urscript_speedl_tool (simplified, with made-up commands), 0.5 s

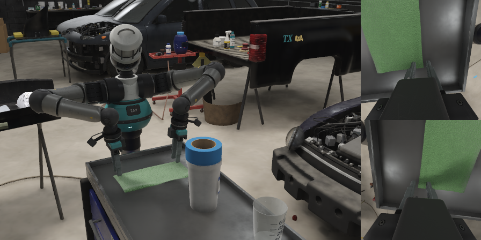R -250 691 1275, 5 100 8, 46 5 -89, 29. L -27 692 1383, -11 99 1, -45 -6 89, 27. Camera 1828, 0 36 93, 100 1 0

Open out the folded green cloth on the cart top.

right: speedl(in_tool([0.000, 0.002, 0.023, 0.00, 0.00, 0.00]), a=5)
right: rq_move(163)
left: speedl(in_tool([-0.002, 0.000, 0.023, 0.00, 0.00, 0.00]), a=5)
left: rq_move(169)
